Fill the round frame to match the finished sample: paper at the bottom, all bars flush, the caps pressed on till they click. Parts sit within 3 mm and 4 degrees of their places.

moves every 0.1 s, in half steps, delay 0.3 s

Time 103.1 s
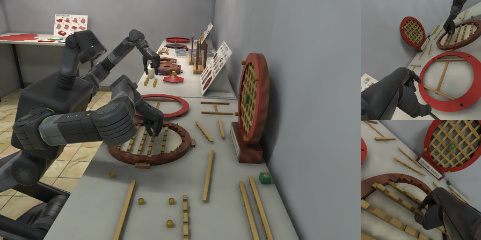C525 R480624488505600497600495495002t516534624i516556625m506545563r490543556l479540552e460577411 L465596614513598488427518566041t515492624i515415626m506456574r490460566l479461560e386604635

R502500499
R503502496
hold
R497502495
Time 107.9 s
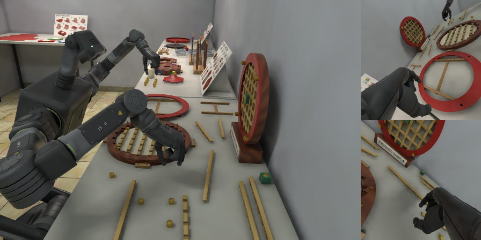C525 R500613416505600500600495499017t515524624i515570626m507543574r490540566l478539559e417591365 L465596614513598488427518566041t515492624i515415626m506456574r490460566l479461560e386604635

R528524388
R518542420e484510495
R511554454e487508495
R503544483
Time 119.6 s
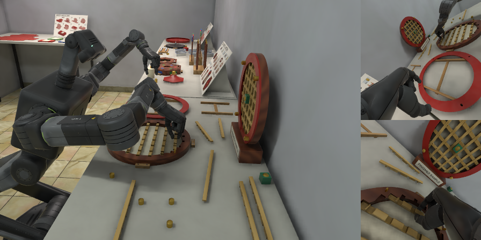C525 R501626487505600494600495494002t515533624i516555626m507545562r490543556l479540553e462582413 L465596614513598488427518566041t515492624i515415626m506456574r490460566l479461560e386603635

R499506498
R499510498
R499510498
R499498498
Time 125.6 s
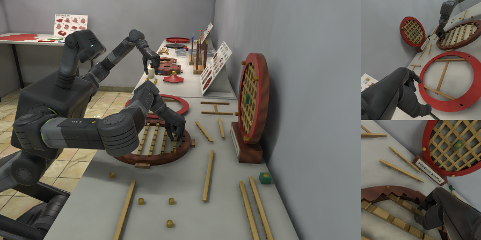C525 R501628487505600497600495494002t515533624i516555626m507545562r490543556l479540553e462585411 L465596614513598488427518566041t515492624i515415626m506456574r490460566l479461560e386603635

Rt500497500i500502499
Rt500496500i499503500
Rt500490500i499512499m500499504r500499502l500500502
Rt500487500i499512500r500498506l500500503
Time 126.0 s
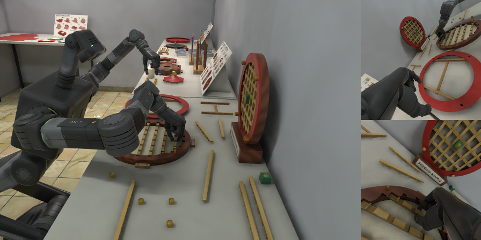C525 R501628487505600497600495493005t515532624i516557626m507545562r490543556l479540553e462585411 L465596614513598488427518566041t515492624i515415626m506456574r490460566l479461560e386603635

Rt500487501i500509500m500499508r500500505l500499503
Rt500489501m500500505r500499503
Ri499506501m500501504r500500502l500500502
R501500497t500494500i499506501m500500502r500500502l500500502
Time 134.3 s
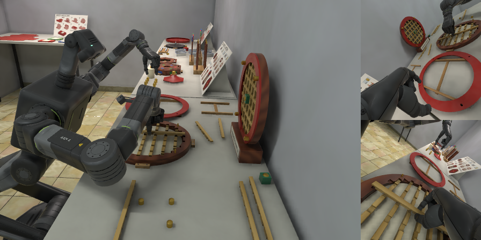C525 R475624494502600505505495600002t516535625i516557626m506545563r490543556l479540552e455597395 L465596614513598488427518566041t515492624i515415626m506456574r490460566l479461560e386603635

R499508498
R498504496
hold
R496500500
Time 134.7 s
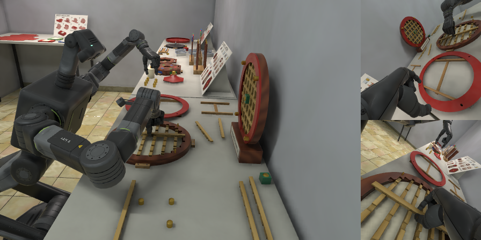C525 R475626493502600505505495600002t516535625i516557626m506545563r490543556l479540552e455598395 L465596614513598488427518566041t515492624i515415626m506456574r490460566l479461560e386603635

hold
R499500503
R503500501
R502500499
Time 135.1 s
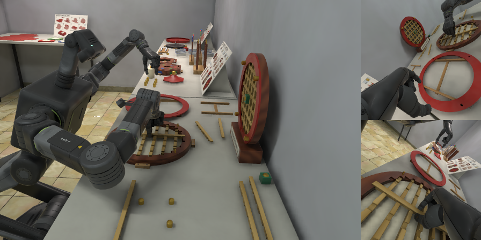C525 R475627494502600505505495600002t516535625i516557626m506545563r490543556l479540552e455599395 L465596614513598488427518566041t515492624i515415626m506456574r490460566l479461560e386603635

hold
R498500496
R496502497
R496504497
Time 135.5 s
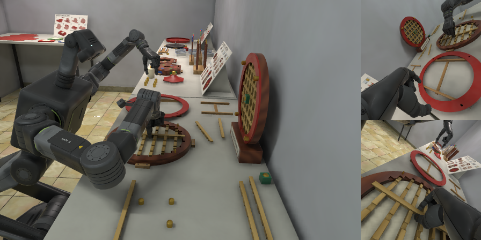C525 R475627494502600505505495600002t516534625i516556626m506545563r490543556l479540552e455599395 L465596614513598488427518566041t515492624i515415626m506456574r490460566l479461560e386603635

R497504499
hold
hold
hold
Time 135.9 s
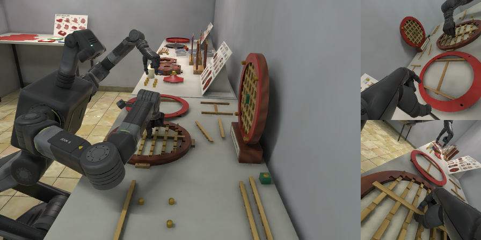C525 R475628494502600505505495600002t516534625i516556626m506545563r490543556l479540552e455599395 L465596614513598488427518566041t515492624i515415626m506456574r490460566l479461560e386603635

Rt501506498i501495498l500500501
Rt500499500i500499500l500500501
Ri500501500l501500500
Rt500498500i500502500l500500499
Rt500498500i500502500
Rt500497500i499503500
Rt500491500i499508500m500498503r500498504l501499503
Rt500488500i499510500m500499504l501499503
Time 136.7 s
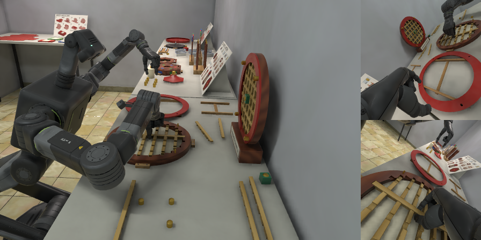C525 R475628494502600505505495600005t516532625i516559626m506545563r490543555l478540552e455599395 L465596614513598488427518566041t515492624i515415626m506456574r490460566l479461560e386603635

Rt499487499m500499507r500498507
Rm500500504l500500504
Rt499494500r500500504
Rm500500502r500500502l500500503
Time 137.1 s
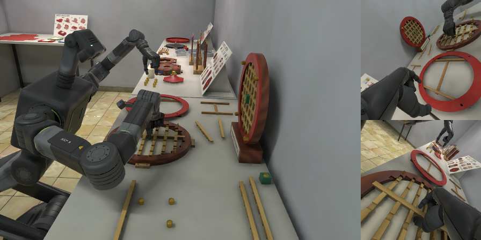C525 R475628494502600505505495600020t515522624i515569626m506544568r490541561l479539555e455599395 L465596614513598488427518566041t515492624i515415626m506456574r490460566l479461560e386603635

Rt500499500r500500502
Rt500501500m500500502l501500502
Rt500502500m500500502r500500502
Rt500503501m500500502r500499501
Rt500503501m500500502
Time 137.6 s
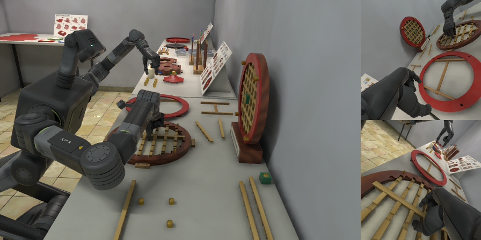C525 R475628494502600505505495600023t515519624i515569626m506544571r490541565l479539559e455599395 L465596614513598488427518566041t515492624i515415626m506456574r490460566l479461560e386603635

R499496498t500504500m500500502
R499484498t500504500m500500502
R499458498t500504500
R497432484500508500500e495462494
R493418459500518500500t500501500e476450474
R492428426500532500500
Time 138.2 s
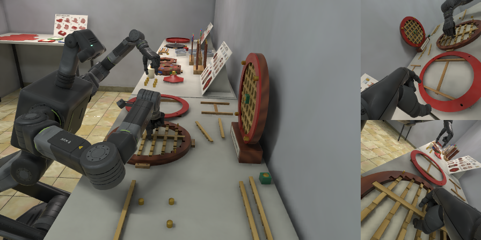C525 R475625493501600505505495600018t515523625i515569626m506543574r490540566l479539560e455598395 L465596614513598488427518566041t515492624i515415626m506456574r490460566l479461560e386603635

R489456396502542499500
R487484379502550499500
R487498375500554500500
R488498376501554502500
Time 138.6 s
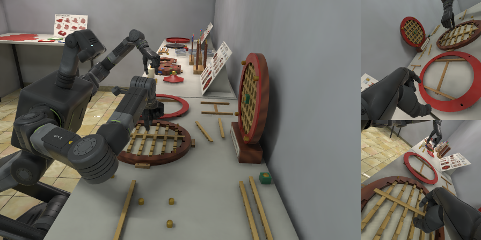C525 R474612482503600505523495597017t515525625i515569626m506543574r490540566l479539560e447591385 L465596614513598488427518566041t515492624i515415626m506456574r490460566l479461560e386603635

R488500376499554503500e389508432
R487500375499554503500e385504443
R487498375498554501500
R487498375500554500500
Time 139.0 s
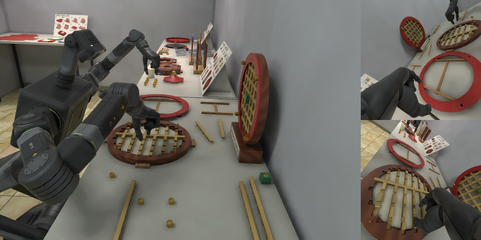C525 R473612458504600505555494583017t515524625i515569626m506543574r490540566l479539560e426593369 L465596614513598488427518566041t515492624i515415626m506456574r490460566l479461560e386603635

R487498375500552500500
R489498374500552500500
R488498376498552501500
R488500376498554501500
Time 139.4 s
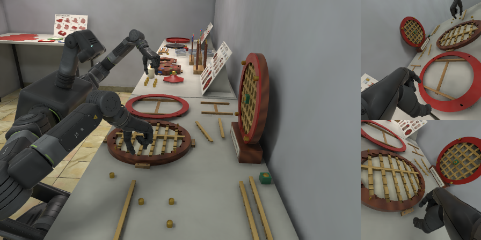C525 R471612431505600503584494554017t515524625i515569626m506543574r490540566l479539560e404595361 L465596614513598488427518566041t515492624i515415626m506456574r490460566l479461560e386603635

R488500376500554500500
R488506376500554500500
R488518381500552500500
R490534402498542501500
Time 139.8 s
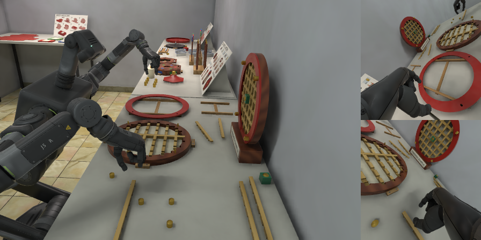C525 R469613410505600502596495526017t515524625i515569626m506543574r490540566l479539560e387598359 L465596614513598488427518566041t515492624i515415626m506456574r490460566l479461560e386603635

R492550439500526500500e454510507
R496550473498512501500
R498534492
R500516500
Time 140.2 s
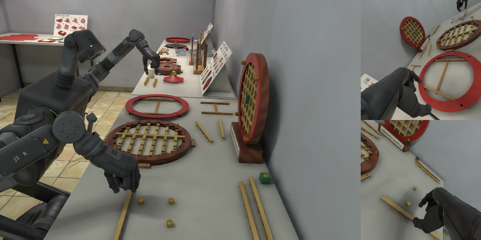C525 R468619391505600501600495498017t515524625i515569626m506543574r490540566l479539560e375600360 L465596614513598488427518566041t515492624i515415626m506456574r490460566l479461560e386603635

hold
R498500501
hold
hold
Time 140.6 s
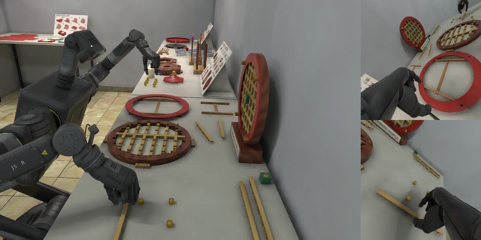C525 R468624390505600500600495497017t515524625i515569626m506543574r490540566l479539560e373600361 L465596614513598488427518566041t515492624i515415626m506456574r490460566l479461560e386604635

hold
hold
R498498501
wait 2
R498514501t500505500i500493500
R498528501502500499500
R498534501t500505500i500492500
R498526501t500505500i501492500
R498516501t500505500i501492500
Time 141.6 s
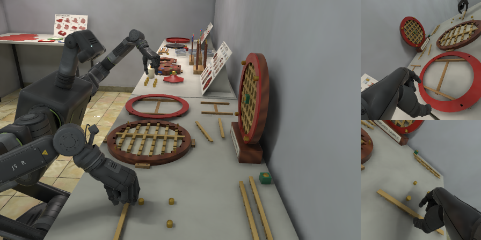C525 R468625390505600500600495497014t515527625i515566626m506543574r490540566l479539560e372600361 L465596614513598488427518566041t515492624i515415626m506456574r490460566l479461560e386604635

R497508499t500505500i501492500
Rt500505500i501492499
R497500499t500503499i501494498
Rt500507497i501490496m500500498r500500498l500500498
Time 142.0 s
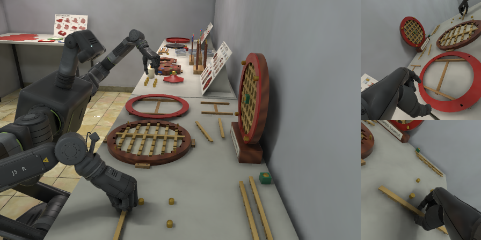C525 R468630391505600501600495497003t515532625i516557627m506543574r490540566l479539560e370600361 L465596614513598488427518566041t515492624i515415626m506456574r490460566l479461560e386604635

Rt501512496i502488495m500500497r500500497
Rt501514496i501492497m500500497l501500497
Rt501513496i501494497m500500497r500500497
Ri501494497m500500497r500500497l501501497
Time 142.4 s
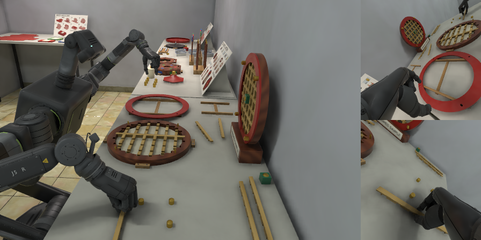C525 R468630391505600500600495497003t515531625i516553626m506544573r490540565l479539559e370600361 L465596614513598488427518566041t515492624i515415626m506456574r490460566l479461560e386604635

R500486500
R500460500i501494497m500500497r500500497l500500498
R501428511499494498500t502513497i501494497m500500497l500500498
R502404530500482500500i501494497m500500497r500501497l500500498
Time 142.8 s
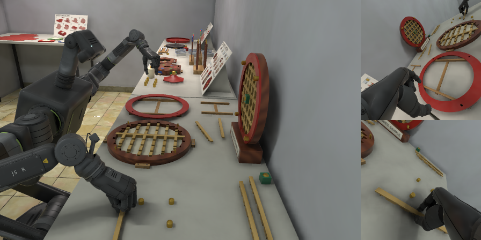C525 R468630391505600500600495497003t515530625i516552626m506544569r490540561l479540555e370600361 L465596614513598488427518566041t515492624i515415626m506456574r490460566l479461560e386604635

R503412565500464500500
R508446598500446500500i501494497m500500497l500501498
R509480623500434500500
R512494632500428500500i501494497m500501498r499501499
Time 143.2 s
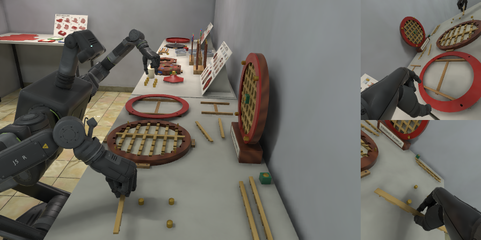C525 R469615396505600501600495507003t515530625i516552626m507544566r491541558l479540553e378599360 L465596614513598488427518566041t515492624i515415626m506456574r490460566l479461560e386603635

R509498632500428500500e592488501
R510498633503426501500e602482508
R509496632503428501500i501494497r500501499l500501499e609482518
R511498631502428499500e619482529
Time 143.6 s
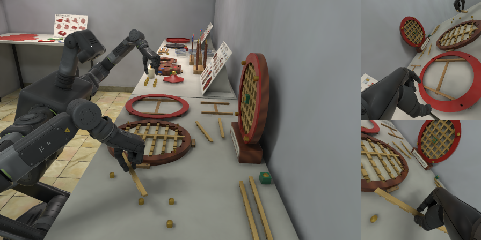C525 R471612424504600502583495556003t515530625i516552626m506544563r490541557l478541551e394597360 L465596614513598488427518566041t515492624i515415626m506456574r490460566l479461560e386603635

R510498633502428499500e627486540
R512498632502428499500e631486554
R511502631502428499500
R509516627500430500500
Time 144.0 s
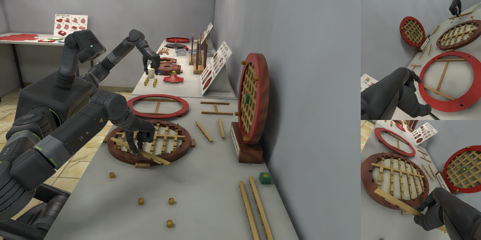C525 R472612446502600504553495585003t515530625i516552626m506545563r490542556l478542551e416594365 L465596614513598488427518566041t515492624i515415626m506456574r490460566l479461560e386603635

R506532604501444502500
R504550567503464501500
R501552529502484499500
R499538507e503514501
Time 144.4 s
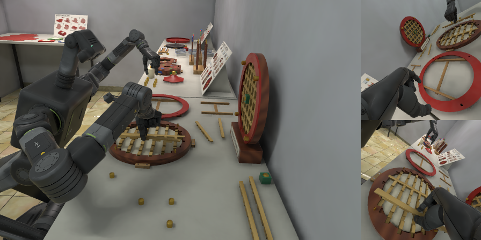C525 R474615470499600504511496599003t515530625i516552626m506545563r490542556l478542551e440594379 L465596614513598488427518566041t515492624i515415626m506456574r490460566l479461560e386603635

R498518501
R499504498502500499500t503514496i501495497r500501500
hold
hold
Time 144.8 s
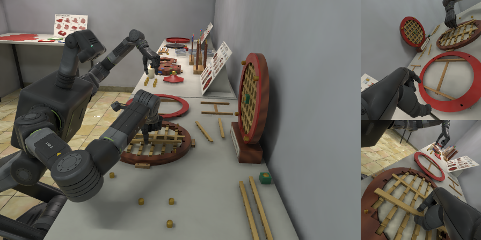C525 R474623474499600505503495600003t515530625i516552626m506545563r490542556l478542551e443597381 L465596614513598488427518566041t515492624i515415626m506456574r490460566l479461560e386603635

Ri501490497
hold
hold
Rt500510497i502488496
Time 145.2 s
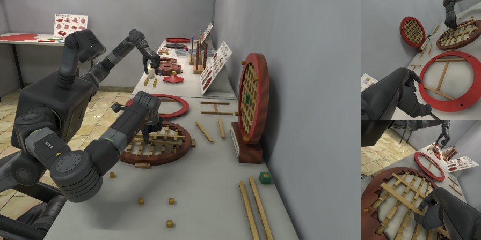C525 R474623474499600506503494600002t517534624i516556626m507545563r490543556l478542551e443597381 L465596614513598488427518566041t515492624i515415626m506456574r490460566l479461560e386603635

R498498496
hold
hold
hold
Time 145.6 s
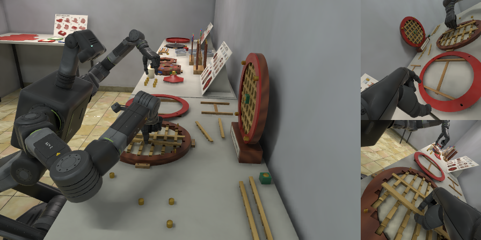C525 R474623474499600506503494600002t516534624i516556626m507545563r490543556l478542551e443597381 L465596614513598488427518566041t515492624i515415626m506456574r490460566l479461560e386603635

Ri502489496l501499502
hold
hold
Rl501499501
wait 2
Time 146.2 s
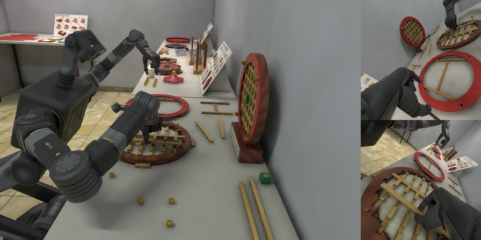C525 R474623474499600506503494600002t516534624i516556626m507545563r490543556l479541552e443597381 L465596614513598488427518566041t515492624i515415626m506456574r490460566l479461560e386603635

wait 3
R498500496499498498500
R496504493499494494500
R496506491500492491500
R495508494501494493500
R497508495
R497510499
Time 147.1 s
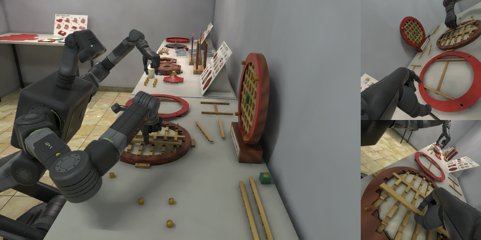C525 R474624473501600505501495600002t516534624i516556626m507545563r490543556l479540552e442598380 L465596614513598488427518566041t515492624i515415626m506456574r490460566l479461560e386603635

R499510498
R496506497
hold
R496500497
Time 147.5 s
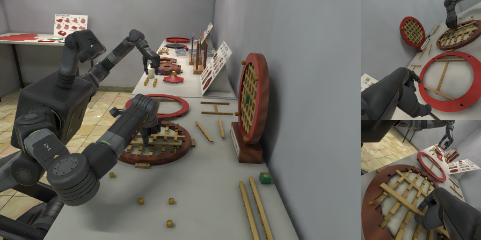C525 R474626473504600506499494600002t516534624i516556626m507545563r490543556l479540552e441599380 L465596614513598488427518566041t515492624i515415626m506456574r490460566l479461560e386603635

R498500501
hold
R499500503
R500500500
